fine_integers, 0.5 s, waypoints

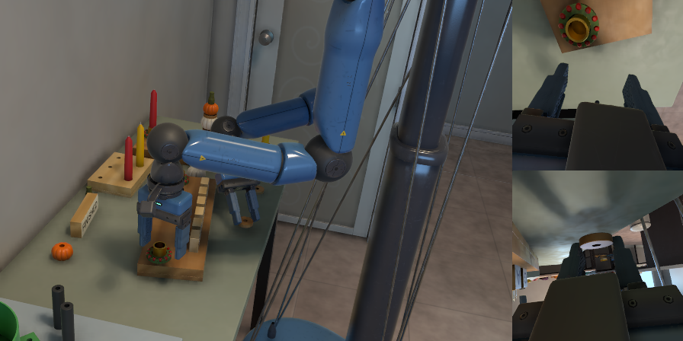R 239 88 39, -42 58 -70, -80 -59 0, 38. L 361 347 102, 0 0 -100, -97 23 0, 71. Base. Camera 61 1308 803, 12 -88 -46, -98 -19 11
23850,8800,3948,-23296,11717,9801,3767,36087,34710,10240,-19497,24576,22,7101,0,0,0

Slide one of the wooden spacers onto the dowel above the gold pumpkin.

30217,12389,12207,-23282,11769,9889,2783,36089,34700,10257,-19357,24748,52,7101,-61,-16,1
